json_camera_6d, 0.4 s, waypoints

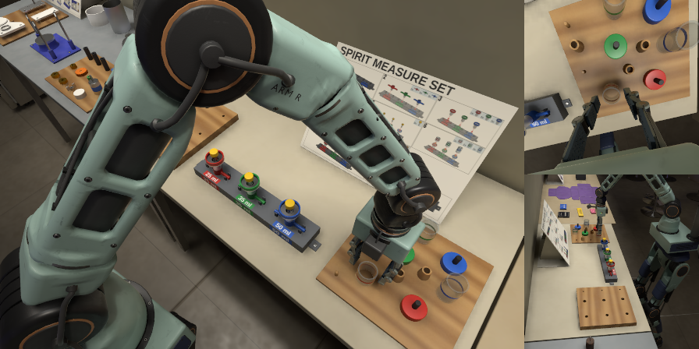R 221 187 685, 7 62 78, 75 49 -45, 55. Base. Camera 1587, -6 -62 -78
{"arm": {"position": [0.221, 0.187, 0.685], "rotation": [0.660, -0.617, 0.430, 0.748, 0.486, -0.451], "gripper": 0.055}, "base": [0.000, 0.000, 0.000]}

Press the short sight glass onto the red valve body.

{"arm": {"position": [0.222, 0.198, 0.699], "rotation": [0.659, -0.618, 0.429, 0.749, 0.485, -0.451], "gripper": 0.055}, "base": [0.000, 0.000, 0.000]}
